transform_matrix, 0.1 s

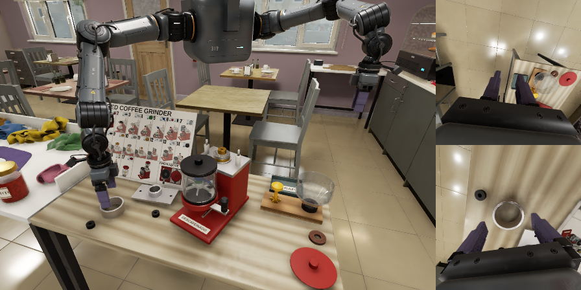R 370 -626 819, -1 0 -100, -97 26 1, 94. L 619 241 1078, 0 0 -100, 71 -71 0, 34. Base. Camera 1095 -589 1344, -78 42 -47, 47 88 1
right matrix: -0.259 -0.966 -0.007 0.370 -0.966 0.259 0.000 -0.626 0.002 0.007 -1.000 0.819; gripper: 0.094
left matrix: 0.708 0.707 -0.001 0.619 0.707 -0.708 0.002 0.241 0.001 -0.002 -1.000 1.078; gripper: 0.034
base: 0.000 0.000 0.000

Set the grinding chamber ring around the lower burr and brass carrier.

right matrix: -0.258 -0.966 -0.004 0.371 -0.966 0.258 -0.002 -0.626 0.003 0.003 -1.000 0.815
left matrix: 0.708 0.707 0.001 0.619 0.707 -0.708 0.002 0.241 0.002 -0.001 -1.000 1.078
